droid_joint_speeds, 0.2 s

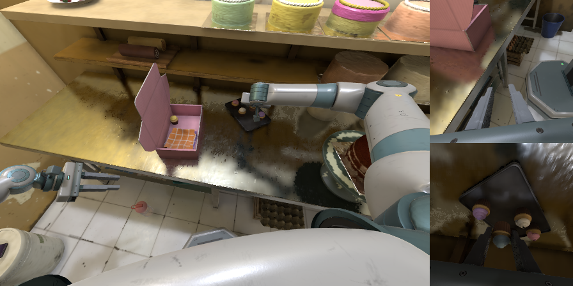R joints 74 48 -94 104 34 -75 93, 724 -345 91, 59 -27 -76, 41 91 0, 42. L joints 32 78 -63 109 -61 45 -80, 445 335 38, 10 -70 -70, -99 -14 0, 33. Torso joints 766. Base. Head -12 54. Camera 126 -14 661, 57 -12 -81, -20 -98 0

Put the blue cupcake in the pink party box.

[0.02, 0.09, 0.00, 0.28, -0.03, 0.01, -0.10, 0.68, 0.00, 0.00, 0.00, 0.00, 0.00, 0.00, 0.00, 0.74, 0.000, 0.000, 0.000, 0.00, 0.00, 0.00]
